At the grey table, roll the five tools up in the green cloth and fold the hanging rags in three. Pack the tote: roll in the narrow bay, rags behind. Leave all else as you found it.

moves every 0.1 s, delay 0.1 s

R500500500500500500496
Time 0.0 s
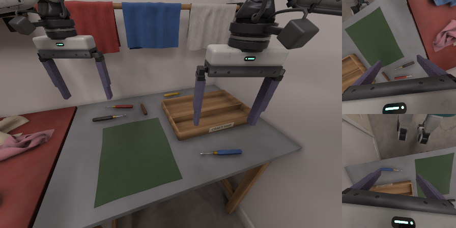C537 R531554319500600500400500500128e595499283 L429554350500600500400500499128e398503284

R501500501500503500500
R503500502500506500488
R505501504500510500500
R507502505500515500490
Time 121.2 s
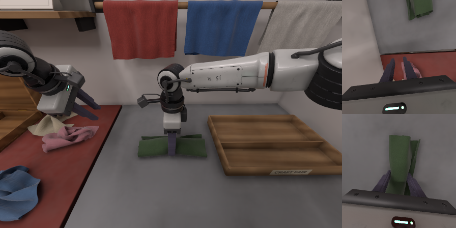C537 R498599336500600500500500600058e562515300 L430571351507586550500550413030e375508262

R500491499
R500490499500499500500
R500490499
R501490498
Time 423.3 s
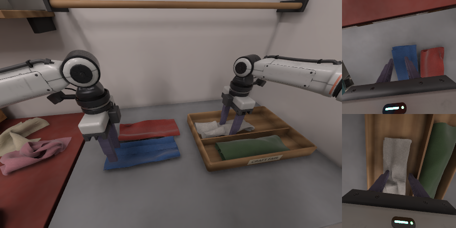C537 R557598358501600499516499401074e594524294 L453587320500600500484500599041e388531286

R500504502499500500504
R500503503
hold
R500504502
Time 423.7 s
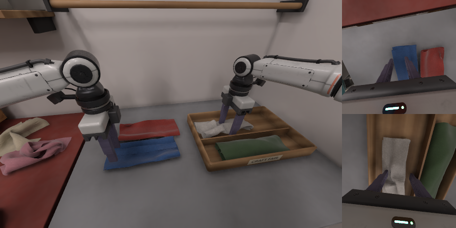C537 R556598359500600499516499401078e593525294 L453588320500600500484500599041e388531286

R500504502
hold
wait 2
R500498500500500500500
R501494500
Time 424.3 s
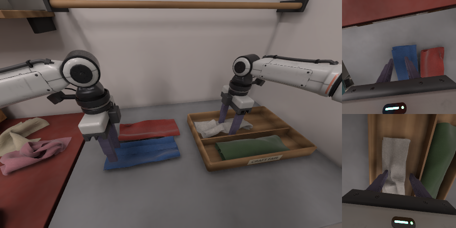C536 R556598360500600499516499401078e592525295 L453587320500600500484500599041e388531286

R502488501499501500500
R502483501500503500500
R502481502501507500500
R504482502501511500503
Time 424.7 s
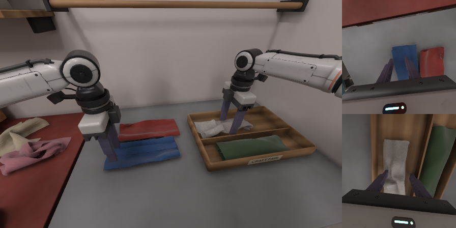C537 R557593360500600500514500401078e592523294 L453587320500600499484500599041e388531285

R505485503501514501500
R506488504501516502500
R506491504500517502500
R506493504500517502500e500494499
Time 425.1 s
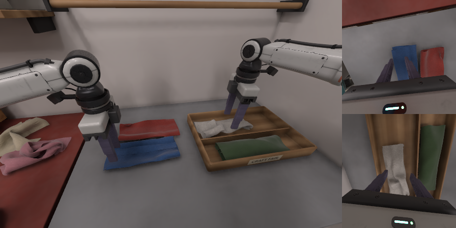C537 R559587361499600501493501400081e593521293 L453587320500600500484500599041e388531285

R506495504500517501500
R506496504501517502503
R507498505501516502500
R508499506500516502500
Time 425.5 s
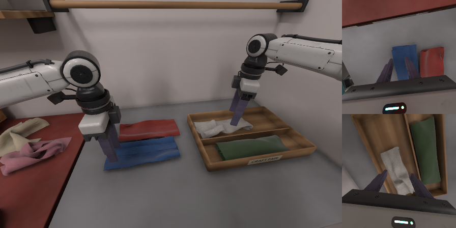C537 R562584363496600503465501406084e594519292 L453588320500600500484500599041e388531285

R508500506500517503500
R508500506500517503500
R509499507500516503500
R508500507500516502504
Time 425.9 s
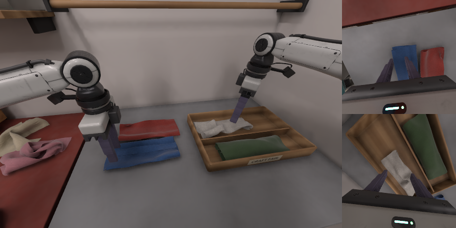C537 R565584366493600504444499417084e595520292 L453588320500600500484500599041e387531285

R508500507500516502500
R509500507500516503500
R508500507499517503500e498499500
R507501506499517503504
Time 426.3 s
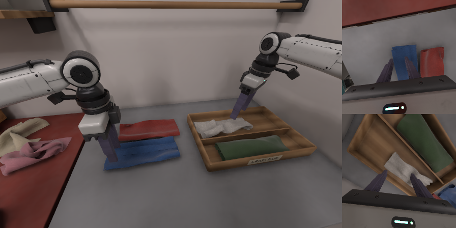C537 R569584369489599506424496436088e594521293 L453588320500600500484500599041e387531285

R506502506499516503500
R507505506499516503500
R505508506498516502500
R505510505498516502500
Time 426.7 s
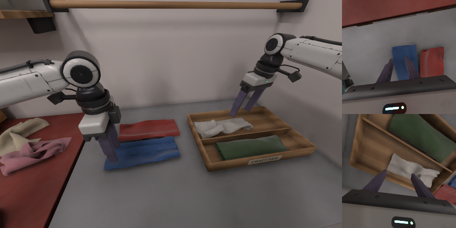C537 R572585371487599507412491454089e594522293 L453588320500600500484500599041e387531285

R504511505499515502500
R504510504499513502500
R503508503499510501500
R502506502499507501500
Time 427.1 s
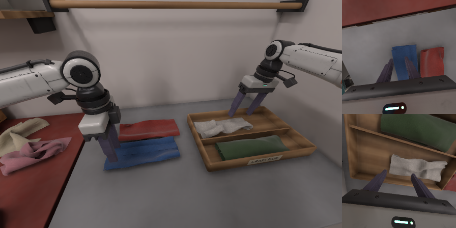C537 R574589374485599507404488476089e593525294 L453588320500600500484500599041e387531285

hold
hold
hold
hold
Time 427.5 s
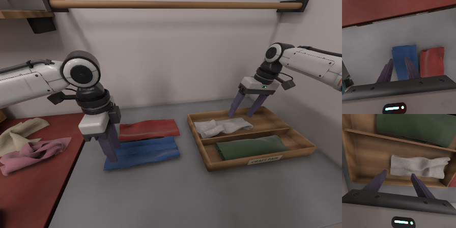C537 R574591374485599507403486482089e593526294 L453588320500600500484500599041e387531285

R499504500
R498508500
R498509500
R499509500500501500500
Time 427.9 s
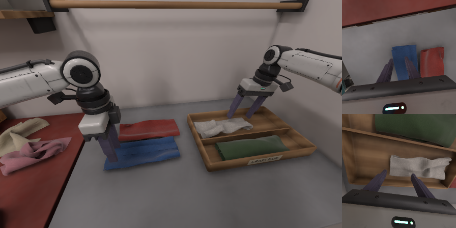C537 R574593374485599507403487482089e593527294 L453588320500600500484500599041e387531285

R498509500
R498509500501500501500
hold
R500501500
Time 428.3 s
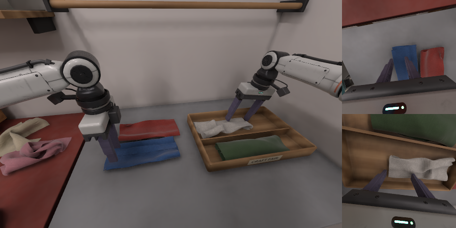C537 R573597374484598508403486482089e594528294 L453588320500600500484500599041e388531285

R497500500e498496501
R493500499
R492500498
R493500499
